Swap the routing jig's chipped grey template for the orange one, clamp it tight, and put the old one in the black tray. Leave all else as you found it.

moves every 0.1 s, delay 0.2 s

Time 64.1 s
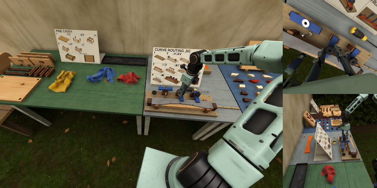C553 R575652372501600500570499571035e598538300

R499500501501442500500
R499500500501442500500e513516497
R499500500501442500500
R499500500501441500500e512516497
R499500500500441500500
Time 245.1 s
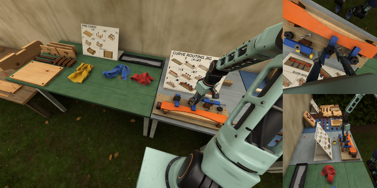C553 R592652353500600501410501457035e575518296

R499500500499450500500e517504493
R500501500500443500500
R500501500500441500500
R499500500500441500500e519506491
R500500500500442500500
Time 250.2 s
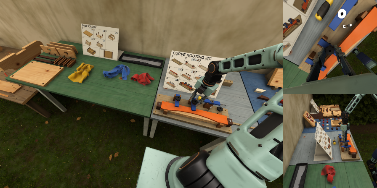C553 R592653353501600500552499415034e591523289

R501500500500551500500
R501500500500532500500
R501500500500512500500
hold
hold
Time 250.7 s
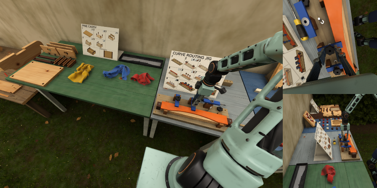C553 R592653353501600500465500406034e583520293

R501500500500509500500
R501500500500517500500
R501500500500517500500
R501500500500513500500
R501500500500508500500
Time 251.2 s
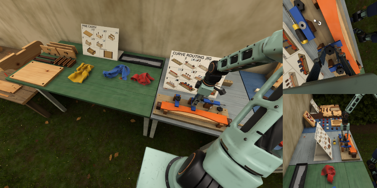C553 R592653353501600500454501411034e582520294

hold
hold
R501500500500501500512
hold
hold
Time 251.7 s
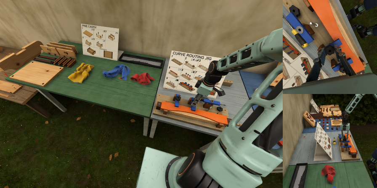C553 R592653353501600501444501417034e580519294

hold
hold
hold
R500489500e499496494
R501480500e497492489
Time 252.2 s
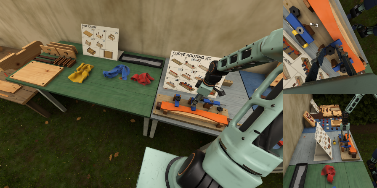C553 R592653353501600501443501418046e580519294

R508480501500498500500e500494489
R518487501499494500500e507500493
R535494502499489500500e518507495
R548499503500486500500e526514496
R553501504500484500500
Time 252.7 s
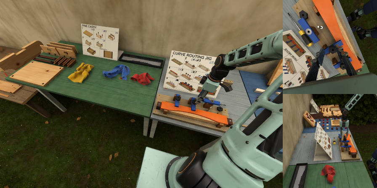C553 R601644354501600500451500413046e583518289

R550501504500484500500
R535503502500489500500
R520505501501494499500
R508504501
R502501500
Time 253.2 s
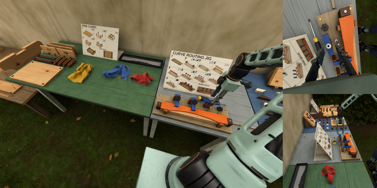C553 R622645355500600499472499404046e594525289

hold
hold
R498504501500500500494
R497509501
R498512501
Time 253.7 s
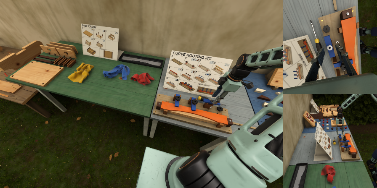C553 R623646355501600500473501404043e595526289

R499513501
R500513500
R500512500
R500508500
hold
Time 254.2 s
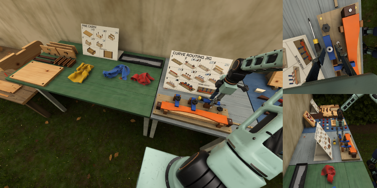C553 R622653355501600500473500404040e596529292

hold
hold
R500499500500500500474
hold
R500500500
hold
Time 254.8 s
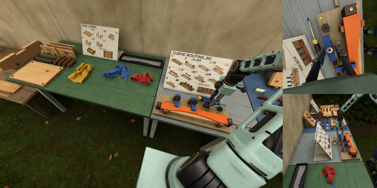C553 R622654355501600500473500404037e596530292

hold
hold
hold
hold
R500493500
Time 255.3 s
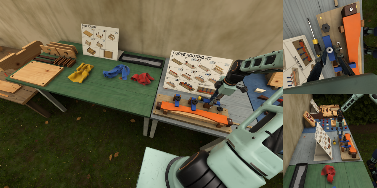C553 R622654355501600500473500404025e596530292

R500485500500499500500e499494493
R499482498500493500500
R499485496500484500500
R498492493499471500500
R497497490499461500500
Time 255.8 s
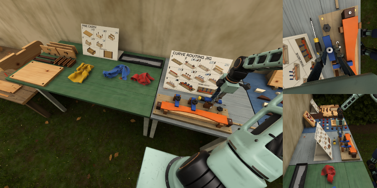C553 R622647355501600500485501401025e596527288

R497500489500456500500e511501484
R496500488500453501500e513502482
R496500488500452501500e512503483
R496500489500453500500e511502483
R497500489500457500500e510503485
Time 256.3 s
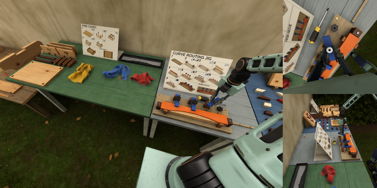C553 R620647348501600500564499423025e601526279

R497501490499463500500e508503488
R498505494499475500500
R499508498500486500500
R499506499500494500500
hold
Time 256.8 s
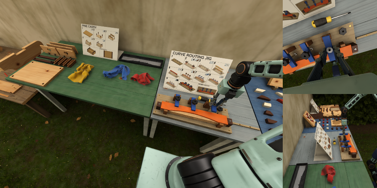C553 R619648344502600500595498469025e605528274

R500500499500500500500
hold
hold
R500502501
R500504502500499500500
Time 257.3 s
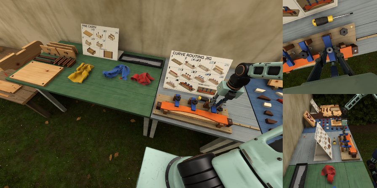C553 R619649344501600500596499472025e605529274

R500505502
R499505500
R500505500
R500505500
R500505500
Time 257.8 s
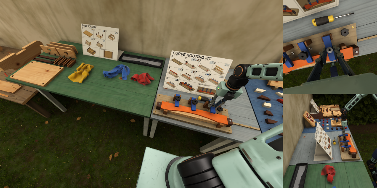C553 R619652344501600500596499473025e606530275

R500505500
R500505500
R500505500
R500505500
R500506500
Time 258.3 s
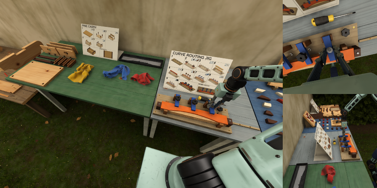C553 R619654345501600500596499473025e607531276

R500506500
R500504500
R500502500
hold
hold
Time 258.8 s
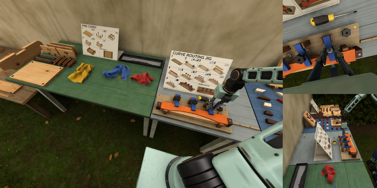C553 R619657345501600500596499473025e607532277

R500501500500500500521
hold
hold
hold
hold
hold
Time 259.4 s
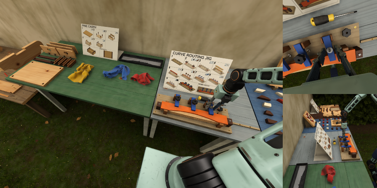C553 R619657345501600500596499473044e607532277

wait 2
R500491500
R500482500500499500500
R503472500500494500500e497491488
R507468501500486500500
R514476502500474500500
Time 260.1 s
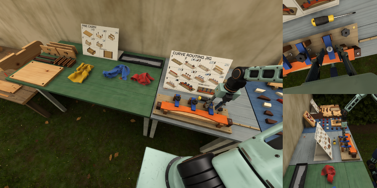C553 R619652345501600500597499475046e606529274

R520489504499462500500
R523498504499455500500e520521493
R525500505500452500500e521524492
R525500504500450500500e519524494
R525502504500451500500e516524496
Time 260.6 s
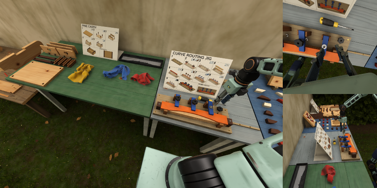C553 R627643346501600499596499529046e611533270

R523506504500455499500e514523498
R520511503500461499500
R512521503500474500500
R506530502501487500500
R503529501501495499500
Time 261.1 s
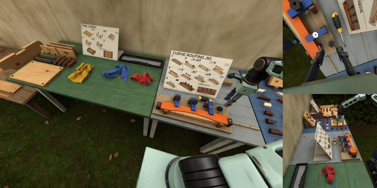C553 R640645348501600499539500592046e620546268

R501521499500498499500
R499511500
hold
hold
hold
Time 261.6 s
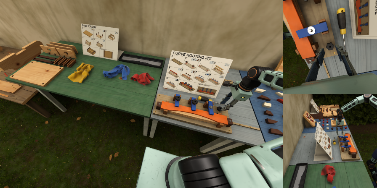C553 R641658348501600500527500596046e622553270

R501508500e503507499
R501517500
R501519500
R500515500
R500513500
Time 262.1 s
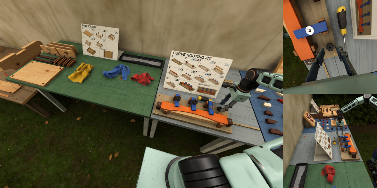C553 R641661348501600500527500596046e623556271

R500512500
R500507500
hold
R500500500
hold
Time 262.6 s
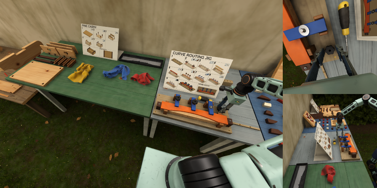C553 R642668348501600500527500596046e624559272

R500500500500501500478
hold
hold
hold
hold
hold
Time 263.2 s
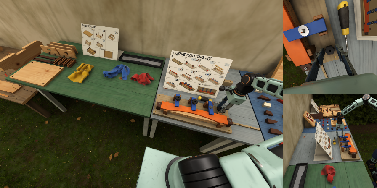C553 R642668348501600500528500596046e624559272

hold
hold
hold
hold
R500496500
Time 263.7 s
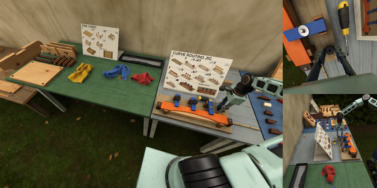C553 R642668348501600500528500596035e624559272

R500490500
R500483500
R500477500
R500465500500499500500e496484492
R498455500500496500500e494480490
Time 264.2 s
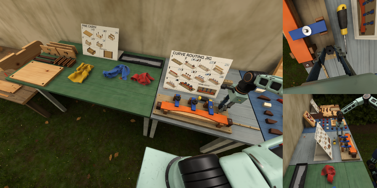C553 R642661348502600500528500596035e623555271

R492460498500487500500e494482491
R485472497499477501500
R477486496499466501500
R472495495500457500500
R469500495500453500500e503503490
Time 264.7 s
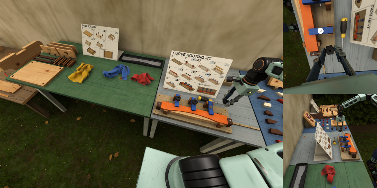C553 R635644347501600500494500600035e620547265

R469501495499453500500e505506492
R474503496499460501500e504506495
R480505497500468501500e503506497
R487510498500480501500e504508499
R494514499500491501500
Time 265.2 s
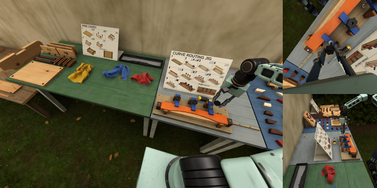C553 R621645345501600500428501570035e622548262

R498510500500497500500
hold
hold
R500500500
hold
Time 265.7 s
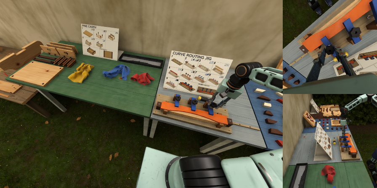C553 R619649345501600500419501559035e623551262

R500502501
R500503501
R500504501
R500504501
R500504500
R500504500
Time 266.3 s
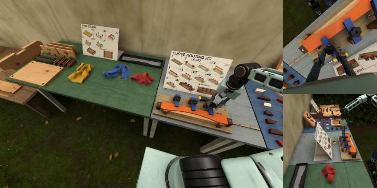C553 R619651345501600500419501559035e623551263

hold
hold
R501502500500506500500
R501502500500515500500
R501502500500533500500e497494502
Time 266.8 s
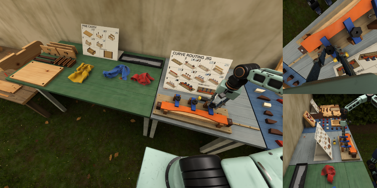C553 R619651345501600500421501562035e623551264

R500503500500550500500
R500503500500558500500
R500503500500560500500e491485506
R500503500500560500500
R500503500500559500500
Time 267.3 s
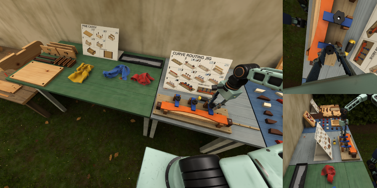C553 R619651345501600500498500600035e620545266

R500503500500559500500e489486508
R501503500500559500500
R501503500500559500500
R501503501500559500500e486485510
R501503501500560500500
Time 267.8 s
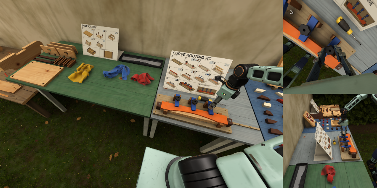C553 R619651345501600500583499556035e614538270

R501503501500560500500e486488511
R501503501500559500500
R501503501500559500500e485489512
R501503501500560500500
R501503501500559500500e485491513
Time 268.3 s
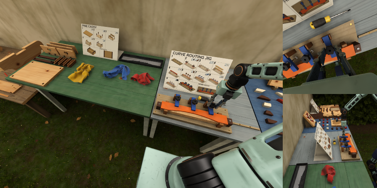C553 R619651345501600500586499450035e606530276

R501503500500559500500
R501503500500559500500e485492513
R501503500500560500500
R502503500500560500500e485494513
R502503500500559500500
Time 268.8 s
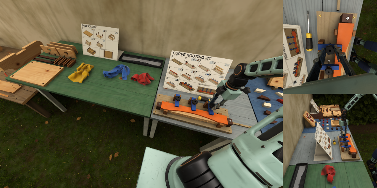C553 R619651346501600500481500402035e595524284

R502503500500560500500e485496512
R501503500500559500500
R501503500500555500500
R501502500499534500500
R501502500499512500500e500501503
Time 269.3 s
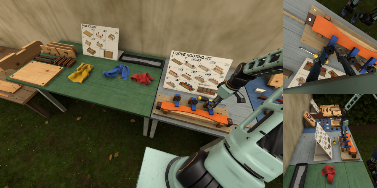C553 R619651346501600501407501462035e589521289

R501502500500503500500
hold
hold
R500500500
hold
hold
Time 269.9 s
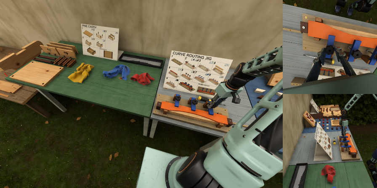C553 R618651346501600500402501482035e586521291

hold
R501501500500494500511
R501502500500484500500
R501502500500467500500
R500501500500450500500
R500500500500443500500e517505487
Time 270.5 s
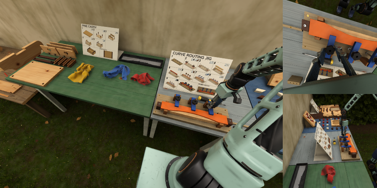C553 R619651346501600500406501465046e588521290

R500500500500441500500
R501500500500442500500
R500500500500442500500e517507487
R500500500500441500500
R500501499500442500500
